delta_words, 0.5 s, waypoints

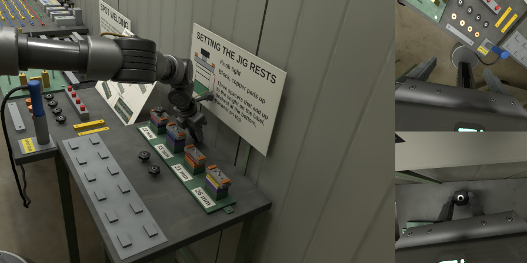R 59 654 1011, 30 91 28, 67 0 -74, 35. L -630 334 1094, 0 100 0, 79 0 -61, 110. Base. Camera 683, 5 53 84, 100 -10 0

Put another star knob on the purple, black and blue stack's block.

R left 26 up 77 near 22 ccw 9 close 12 L right 0
